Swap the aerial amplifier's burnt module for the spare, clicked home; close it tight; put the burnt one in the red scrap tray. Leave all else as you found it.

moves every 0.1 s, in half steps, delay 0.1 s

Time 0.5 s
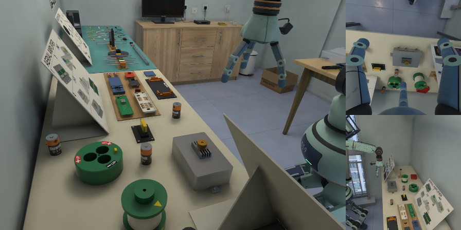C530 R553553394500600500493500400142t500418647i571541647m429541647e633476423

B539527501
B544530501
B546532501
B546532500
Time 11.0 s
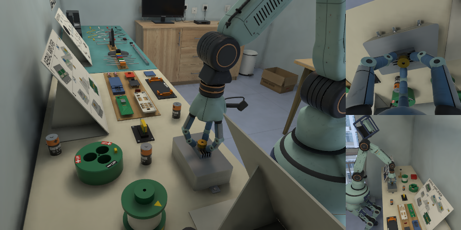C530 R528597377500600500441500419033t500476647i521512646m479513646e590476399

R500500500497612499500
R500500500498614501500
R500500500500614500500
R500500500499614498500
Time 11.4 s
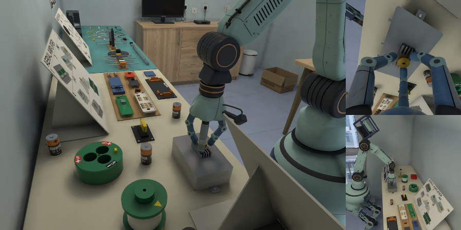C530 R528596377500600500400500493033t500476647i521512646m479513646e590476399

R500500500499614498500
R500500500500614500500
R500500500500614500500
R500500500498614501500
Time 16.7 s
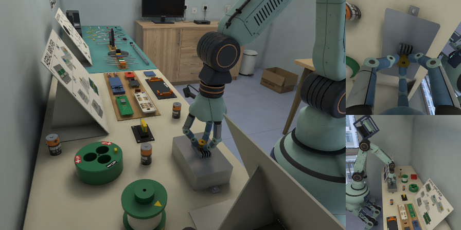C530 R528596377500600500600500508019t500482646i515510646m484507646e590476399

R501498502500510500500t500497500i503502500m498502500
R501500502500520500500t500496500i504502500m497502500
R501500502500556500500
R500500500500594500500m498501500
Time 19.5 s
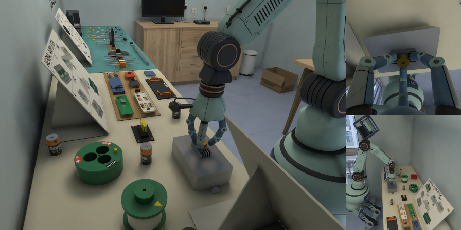C530 R528596377500600500550500587033t500476646i521512647m479512646e590476399

R500500500500564500500
R500500500500522500500
hold
hold
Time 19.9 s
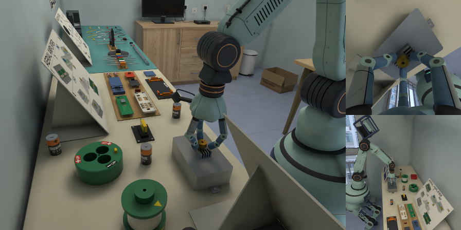C530 R528596377500600500580500560033t500476646i521512647m479512646e590476399

R500500500500496500500t500504500i495497500m504498500
R500500500500494500500
R500500500500494500500
R500500500500488500500t500504500i495497499m504498500
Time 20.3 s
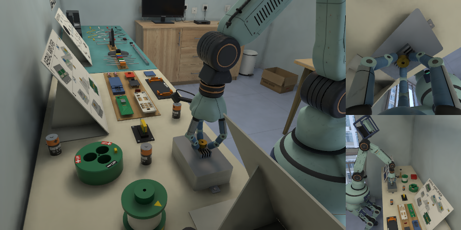C530 R528596377500600500578500562026t500479646i518510647m482511646e590476399

R500500500500468500500t500499500i495497499m504498500
R500500500500444500500i499500500m502499500
R500500500500418500500t500507497i490494495m510495495
R500500500500400500500t500516493i481488488m519490488
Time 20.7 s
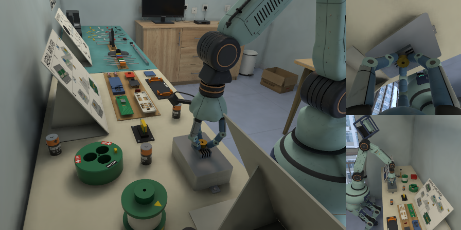C530 R528596377500600500554500584024t500478646i516510647m483509647e590476399

R499500498500392500500t500521489i474483481m526486482
R499498498500392500500t500520490m524487484
R499498498500390500500
R500498500500390500500i477482483
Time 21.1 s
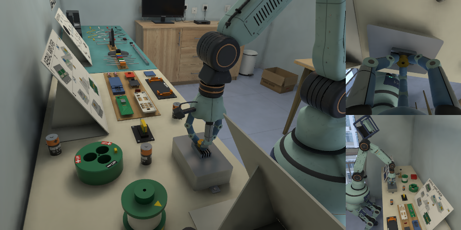C530 R528596377500600500477500597019t500482645i513511646m485508645e589476399

R502498499500390500500i478481483
R502498499501392502500
R502498499501390502500
R502498499502392499500
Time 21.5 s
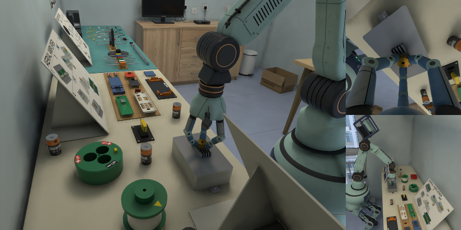C530 R528596377500600500412500548019t500482645i513511646m485508645e590476399

R502498499502390499500
R502498499500390500500
R503498501500390500500
R503498501500392500500
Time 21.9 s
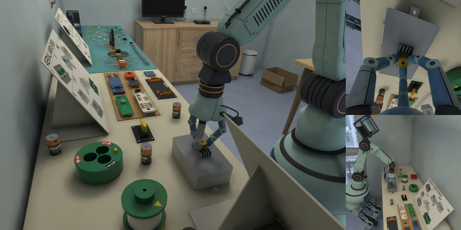C530 R528596377500600500406500467019t500482645i513511646m485508645e589476399

R503498501502392499500
R501496502503390501500
R501496502501390502500i478480483m524487484
R501498502500392500500
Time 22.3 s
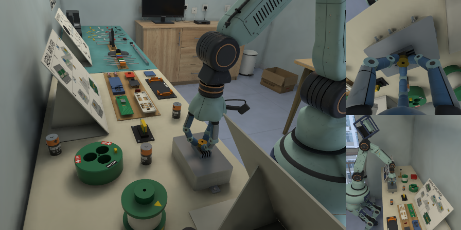C530 R528596377500600500461500408019t500482645i513511646m485508645e590476399

R501498502500392500500
R501496502500390500500
R501496502501390502500
R501498502501392502500
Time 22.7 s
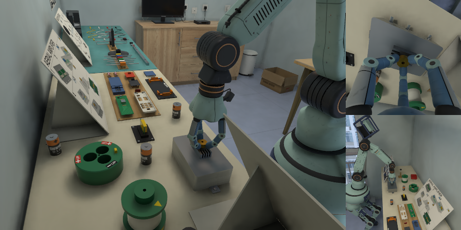C530 R528596377500600500542499409019t500482645i513511646m485508645e590476399

R501498502503392501500
R499496503503390501500
R498496501500390500500
R498498501500398500500t500519490i479480483
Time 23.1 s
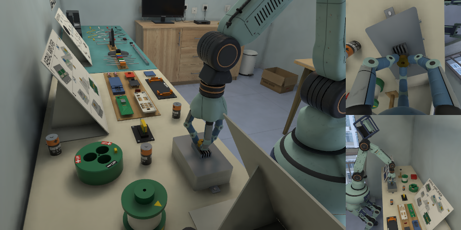C530 R528596377500600500595500470019t500482645i513511646m485508645e590476399

R498498501500438500500
R500496500500476500500
hold
hold
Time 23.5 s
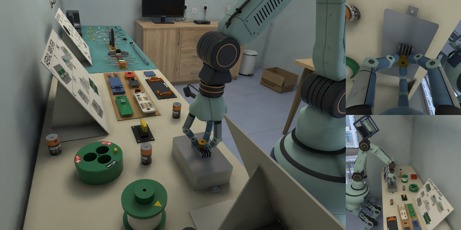C530 R528596377500600500600500509019t500482645i513511646m485508645e590476399

R498498501500504500500t500515492i482486488m518490489
R498498501500506500500t500505498i494494497m506497497
R500498500500508500500t500499500i501500500m499500500
R500498500500518500500t500497500i503501500m497501500
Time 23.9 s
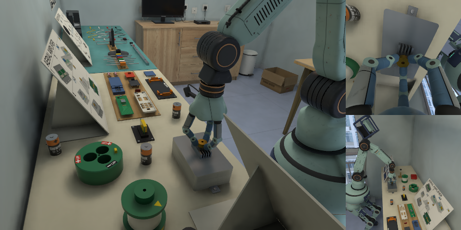C530 R528596377500600500600500506021t500481646i514511646m484509646e590476399

R500498500500556500500t500496500i503502500m497501500
R500500500498594501500
R500500500498612501500t500499500
R500500500500614500500t500501500
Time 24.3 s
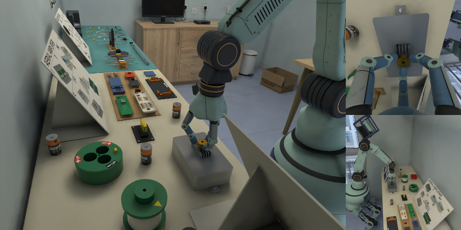C530 R528596377500600500590500456028t500477646i517513647m481510646e590476399

R500500500499612498500t500500501i503500500m499501500
R500502500499614498500t500499501i504500500m498502501
R500502500499616498500
R500500500500614500500t500499500i502500500
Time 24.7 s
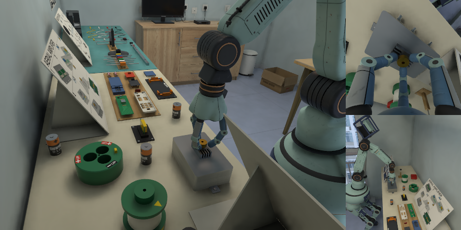C530 R528596377500600500524500403030t500477647i520513647m480511646e590476399

R500498500500612500500t500499500
R500500500500612500500t500499500
R500500500498614501500m499500500
R500500500498614501500
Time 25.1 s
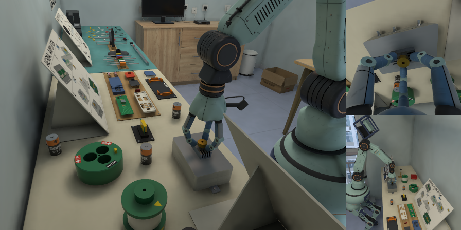C530 R528596377500600500442500419032t500476647i521513647m479512647e590476399

R500500500499614498500
R500500500499614498500
R500500500498614501500
R500500500498614501500
